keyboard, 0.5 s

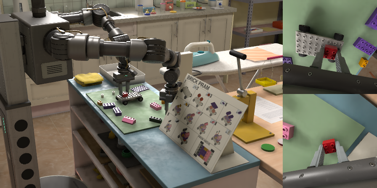R 150 811 1726, 0 100 0, 93 0 -37, 30. L -95 777 1922, 0 100 0, -85 0 -52, 30. Base. Camera 842, 0 38 93, 100 0 0

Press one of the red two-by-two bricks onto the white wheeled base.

R> x12 L> f10 x12
